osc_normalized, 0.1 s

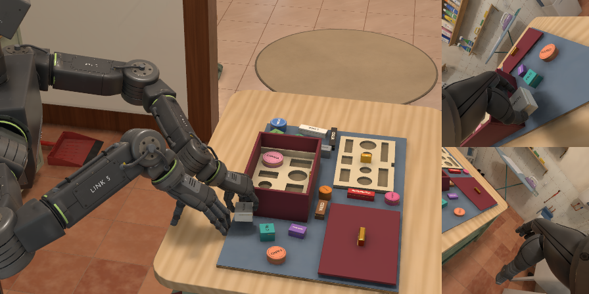R 462 -402 292, 0 0 -100, 97 -25 0, 81, tips 13 -10 103, 18 89 104, 3 90 105, -11 90 102, -24 88 86. L 602 -82 67, 18 17 -97, -96 23 -14, 25, tips 12 -12 105, 12 -64 106, 5 -37 57, -8 -34 51, -17 -33 46. Base. Camera 364 -1503 1180, 11 83 -54, 99 -14 -2

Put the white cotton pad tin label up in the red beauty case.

[0.000, 0.000, 0.000, 0.000, 0.000, 0.000, -1.00, 0.000, 0.000, 0.000, 0.000, 0.000, 0.000, 0.000, 0.000, 0.000, 0.000, 0.000, 0.000, 0.000, 0.000, 0.000, 0.005, 0.000, 0.117, 0.000, 0.000, 0.000, 0.73, 0.000, 0.000, 0.000, 0.000, 0.000, 0.000, 0.000, 0.000, 0.000, 0.000, 0.000, 0.000, 0.000, 0.000, 0.000, 0.000, 0.000, 0.000]
